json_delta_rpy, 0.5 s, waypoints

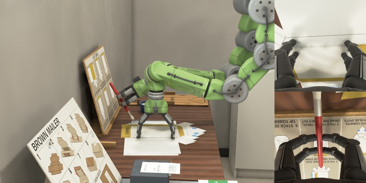R 645 -61 98, 86 0 -51, 0 100 0, 8, tips 18 -13 130, 18 11 130, -18 11 130, -18 -13 130. L 467 138 15, 0 0 -100, 100 2 0, 120, tips 19 68 147, 18 -68 147, -18 -68 146, -18 68 147. Base. Camera 359 1881 617, 10 -97 -24, -99 -10 0

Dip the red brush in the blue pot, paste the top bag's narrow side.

{"right": {"position": {"x": -42.2, "y": -42.4, "z": 50.9}, "rotation": {"roll": 0.0, "pitch": -0.1, "yaw": 0.0}, "grip": 0.00, "thumb": {"thumb_x": 0.0, "thumb_y": 8.2, "thumb_z": -4.3}, "index": {"index_x": 0.0, "index_y": -15.4, "index_z": -9.2}, "middle": {"middle_x": 0.0, "middle_y": -15.5, "middle_z": -9.4}, "ring": {"ring_x": 0.0, "ring_y": 16.3, "ring_z": -9.5}}, "left": {"position": {"x": -1.4, "y": 0.5, "z": -4.0}, "rotation": {"roll": 0.4, "pitch": 0.0, "yaw": 0.0}, "grip": 0.96, "thumb": {"thumb_x": 0.0, "thumb_y": 0.8, "thumb_z": -0.5}, "index": {"index_x": 0.0, "index_y": -0.4, "index_z": -0.1}, "middle": {"middle_x": 0.0, "middle_y": 4.7, "middle_z": 1.3}, "ring": {"ring_x": 0.0, "ring_y": -2.2, "ring_z": 0.8}}, "base": {"forward": 0.1, "left": 0.0, "turn_left": 0.0}}
